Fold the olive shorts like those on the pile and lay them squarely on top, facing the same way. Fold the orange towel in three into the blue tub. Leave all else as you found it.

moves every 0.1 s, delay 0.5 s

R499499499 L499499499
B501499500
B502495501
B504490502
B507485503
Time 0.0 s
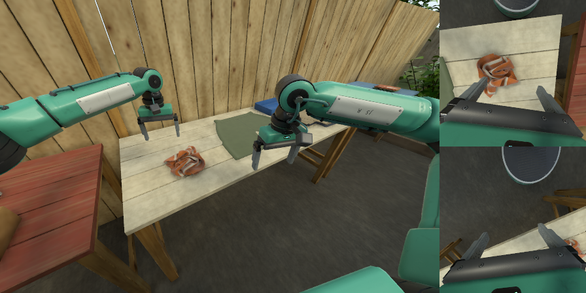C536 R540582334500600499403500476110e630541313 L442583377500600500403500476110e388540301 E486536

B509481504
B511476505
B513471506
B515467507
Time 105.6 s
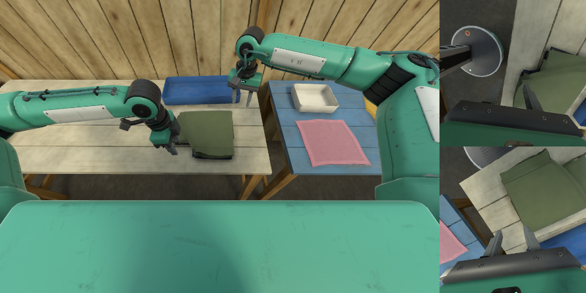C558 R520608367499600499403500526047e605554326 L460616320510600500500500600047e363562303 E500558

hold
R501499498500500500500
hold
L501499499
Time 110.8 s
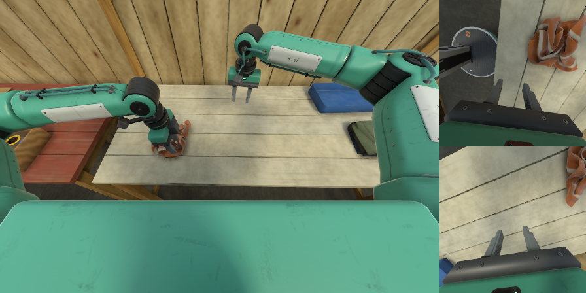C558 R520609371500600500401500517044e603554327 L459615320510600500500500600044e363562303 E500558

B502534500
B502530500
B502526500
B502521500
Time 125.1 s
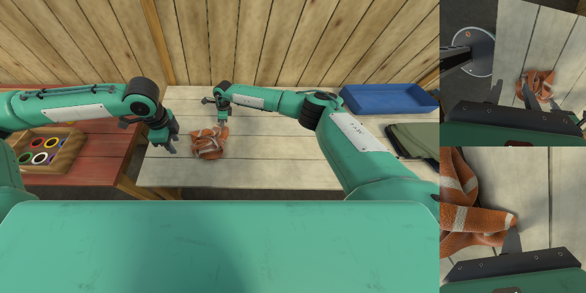C558 R502661380500600493501507600000e577583331 L459615320509600500500500600044e363562303 E500558

R501487495505500500500
R501492496
R501496498
hold
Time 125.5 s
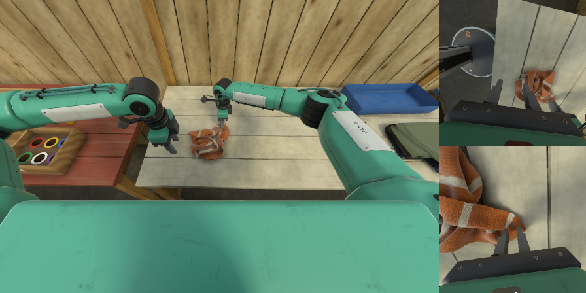C558 R502657379500600494501506600029e578581331 L459615320509600500500501600044e363562302 E500558

hold
R503502500500500500497
R506505501501500500493
R507506501
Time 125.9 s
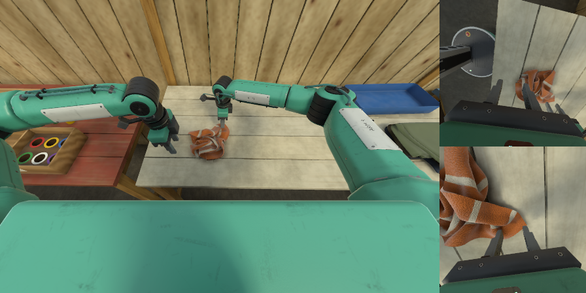C558 R502652378500600500500500600044e581578331 L459615320509600500500500600044e363562303 E500558

R505506500
R503507500
R501507500
R500507499
R501507499
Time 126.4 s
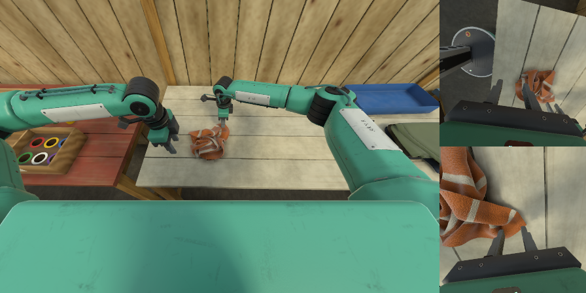C558 R503653379500600500500500600037e582578331 L459615320509600500500500600044e363562303 E500558

R501505499
R501501499
hold
hold
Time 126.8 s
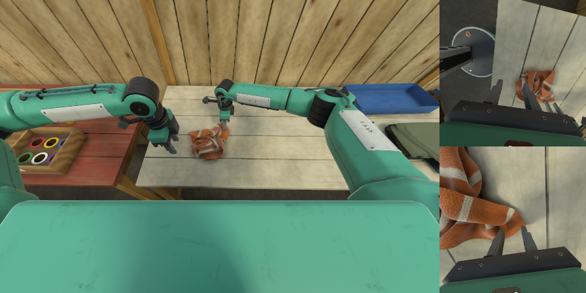C558 R504657379500600500500500600037e582580331 L459615320509600500500500600044e363562303 E500558

hold
hold
R501501499
R501502499
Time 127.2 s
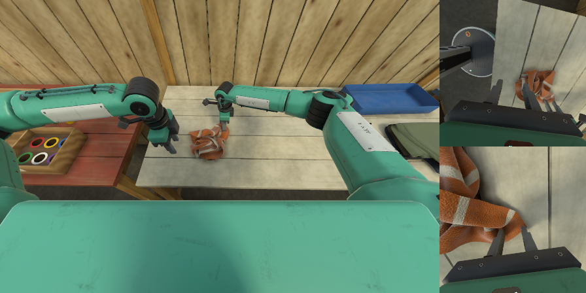C558 R504659379500600500500500600037e582581330 L459615320509600500500500600044e363562303 E500558

R500503499
R500503499
R501503499500500500497
R501503499500500500509
R501503499
R501503499
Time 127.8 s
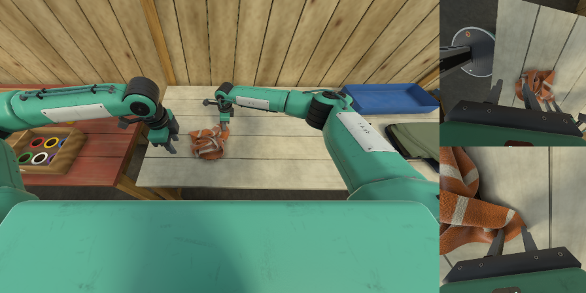C558 R504660379500600500500500600037e582582330 L459615320509600500500500600044e363562303 E500558

hold
hold
hold
hold
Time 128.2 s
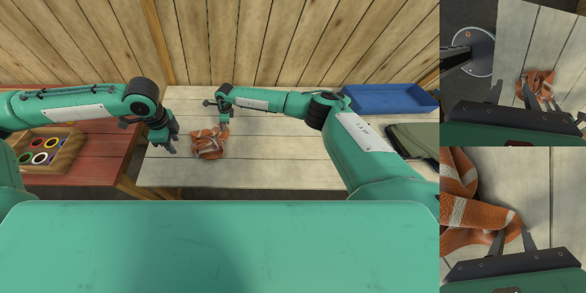C558 R504661379500600500500500600035e581582330 L459615320509600500500500600044e363562303 E500558

hold
R501503498500500500494
hold
hold
hold
R501503499500501500494
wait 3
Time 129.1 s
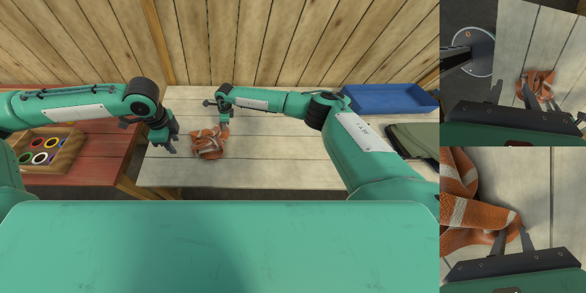C558 R504661379500600500500500600030e581582331 L459615320509600500500500600044e363562303 E500558

R502503499500500500493
hold
hold
hold
R502503499501500500494
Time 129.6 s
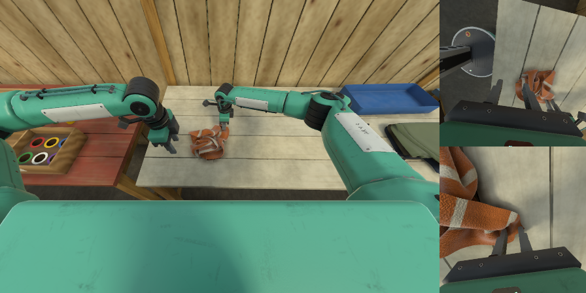C558 R504661379500600500501500600024e581582331 L459615320509600500500500600044e363562303 E500558

hold
R501504499500500500500
hold
R502503498500500500496
hold
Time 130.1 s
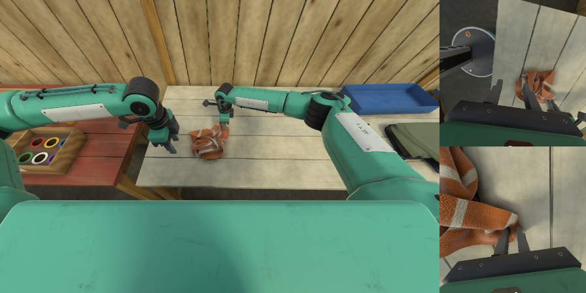C558 R504661379500600500501500600012e581582331 L459615320509600500500500600044e363562303 E500558

R502503499500500500497
hold
hold
hold
hold
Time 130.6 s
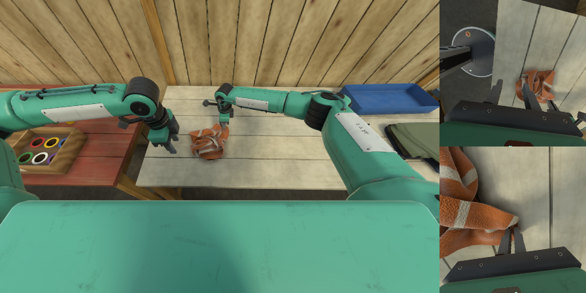C558 R504661380500600501501499600008e581582331 L459615320509600500500500600044e363562303 E500558

R501503498500500500490
hold
hold
hold
hold
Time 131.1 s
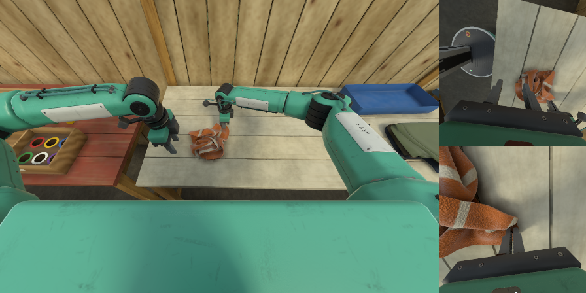C558 R504661380500600501501499600004e581582330 L459615320509600500500500600044e363562303 E500558

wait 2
R502496497
R502487495
R501480495
R500476494
R501474494
R502472494
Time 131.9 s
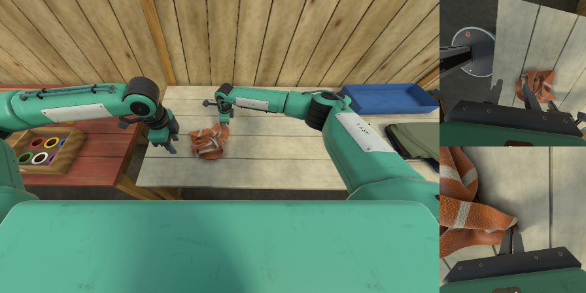C558 R504661379500600501501499600004e581582330 L459615320509600500500500600044e363562303 E500558

R501471493499500500500
R501469493
R502466493
R502464493
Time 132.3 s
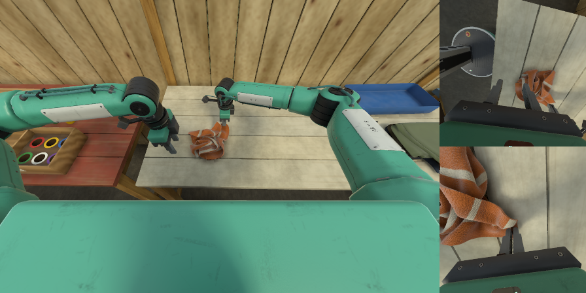C558 R504652377500600501500499600004e584578331 L459615320509600500500500600044e363562303 E500558

R502463493
R502462492500500501500
R502459491500500502500
R503457491499500503500
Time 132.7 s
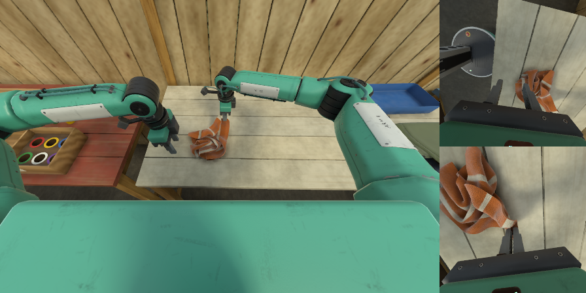C558 R505639374500600500500500600004e587572331 L459615320509600500500500600044e363562303 E500558

R503455492500500504500
R504455491500500504500
R504454491500500504500
R504452491500500504500
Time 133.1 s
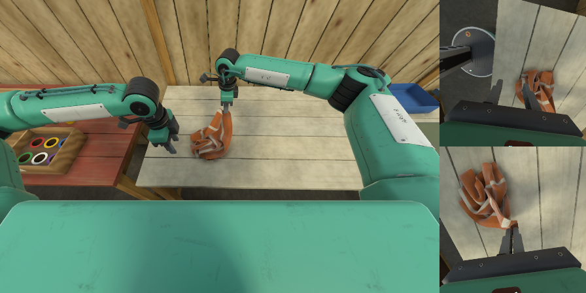C558 R505622372499600500500500600004e590564331 L459615320509600500500501600044e363562303 E500558

R505452491499500503500
R505451491499500503500
R505450491500500504500
R506453491500500504500
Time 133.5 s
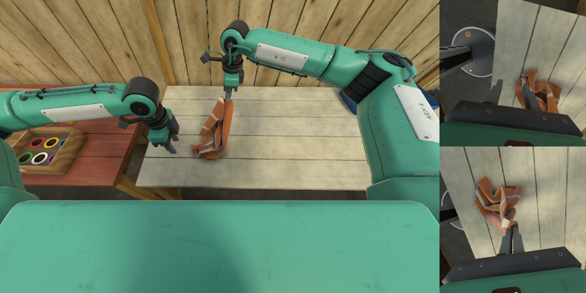C558 R506603368494600500500500600004e595556330 L459615320509600500500500600044e363562303 E500558

R506453492500501504500
R505454493500500504500
R504456493502500505500
R503456494503500507500e506483494
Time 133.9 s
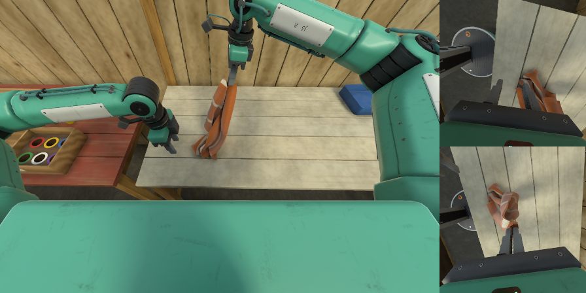C558 R508581365488599500500500600004e599547328 L459615320509600500500500600044e363562303 E500558

R504456494503499507500e507484493
R505457494504499507500e505486494
R504460495504499507500e504489495
R503461496503500507500e503488495
